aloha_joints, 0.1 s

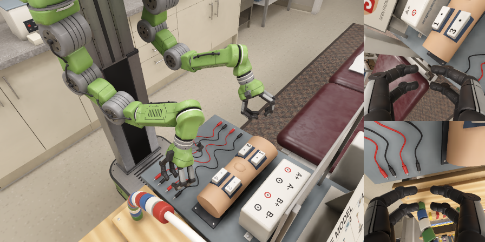R joints -14 -4 49 68 36 -151 75, 508 -193 850, 5 -41 -91, 99 -12 11, 22, tips 18 -19 130, 18 19 130, -18 19 130, -18 -19 130. L joints 3 -29 72 72 31 -96 56, 577 218 901, 57 0 -82, -71 -50 -50, 21, tips 18 19 131, 18 -19 131, -18 -18 131, -18 18 131. Torso joints 668. Base. Camera 870 -447 1566, -54 47 -70, 71 70 -7
[0.061, -0.502, 1.259, 1.256, 0.547, -1.680, 0.974, 0.17, 0.018, 0.019, 0.131, 0.018, -0.019, 0.131, -0.018, -0.018, 0.131, -0.018, 0.018, 0.131, -0.253, -0.071, 0.857, 1.186, 0.632, -2.639, 1.308, 0.17, 0.018, -0.019, 0.130, 0.018, 0.019, 0.130, -0.018, 0.019, 0.130, -0.018, -0.019, 0.130, 0.668, 0.000, 0.000, 0.000]

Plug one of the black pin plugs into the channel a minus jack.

[0.061, -0.502, 1.259, 1.256, 0.548, -1.680, 0.974, 0.17, 0.018, 0.020, 0.130, 0.018, -0.019, 0.131, -0.018, -0.019, 0.131, -0.018, 0.019, 0.131, -0.320, 0.014, 0.746, 1.065, 0.501, -2.635, 1.305, 0.17, 0.018, -0.020, 0.130, 0.018, 0.019, 0.131, -0.018, 0.019, 0.131, -0.018, -0.019, 0.131, 0.668, 0.000, 0.000, 0.000]
